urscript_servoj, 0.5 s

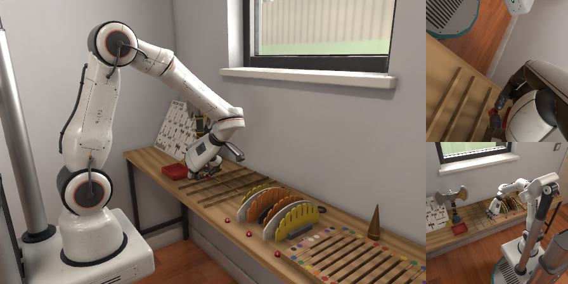R joints 1 13 118 -115 -80 5, 514 151 92, 47 48 -74, -87 39 -30, 2, tips 25 50 155, 25 82 157, 9 64 89, -14 61 80, -32 59 72. Torso joints 369. Base. Camera -50 -785 555, 51 81 -29, 84 -55 -4
servoj([0.0164, 0.2190, 2.0578, -2.0154, -1.3981, 0.0842])
rq_move(252)
set_thumb([0.025, 0.050, 0.155])
set_index([0.025, 0.082, 0.157])
set_middle([0.009, 0.064, 0.089])
set_ring([-0.014, 0.061, 0.080])
set_little([-0.032, 0.059, 0.072])
set_torso([0.369])
set_base([0.000, 0.000, 0.0000])

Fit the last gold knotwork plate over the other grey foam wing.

servoj([0.0206, 0.4087, 1.8428, -2.2349, -1.6801, 0.3066])
rq_move(254)
set_thumb([0.025, 0.062, 0.150])
set_index([0.028, 0.070, 0.151])
set_little([-0.031, 0.059, 0.072])
set_base([0.000, 0.000, 0.0003])
